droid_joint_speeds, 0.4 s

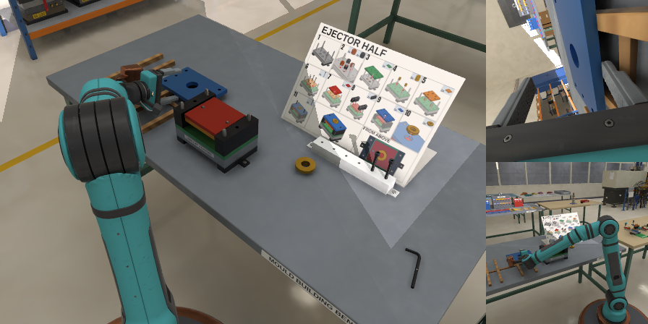R joints -76 9 113 -92 58 29, 420 665 62, 93 25 -26, -25 -6 -97, 84. Base. Camera 25 -404 793, 38 62 -69, 86 -51 1

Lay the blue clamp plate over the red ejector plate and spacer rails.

[0.07, 0.05, -0.04, -0.05, -0.06, 0.02, 0.24, 0.000, 0.000, 0.000]
